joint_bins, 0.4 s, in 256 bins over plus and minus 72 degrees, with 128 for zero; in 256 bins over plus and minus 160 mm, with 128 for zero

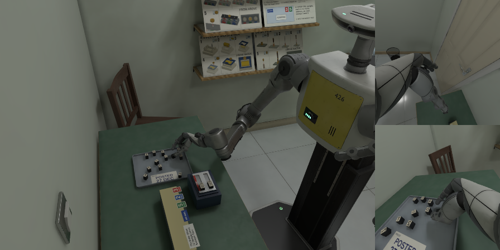R joints 5 28 -32 110 -32 -93 146, 570 -360 58, 75 -6 -66, -8 -100 0, 13, tips 15 30 134, 16 72 136, 7 47 80, -11 43 71. L joints 16 126 15 113 -83 76 -45, 501 379 583, 68 -32 -66, -19 -94 27, 104, tips 9 10 133, 25 -112 135, 6 -113 135, -11 -113 131. Torso joints 765. Base. Camera 888 542 939, -31 -73 -61, -92 39 0

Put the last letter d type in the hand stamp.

128 128 128 127 128 128 129 30 128 128 128 128 128 128 128 128 128 128 128 128 128 128 128 128 128 128 128 255 128 128 128 128 128 128 128 128 128 128 128 128 128 128 128 128
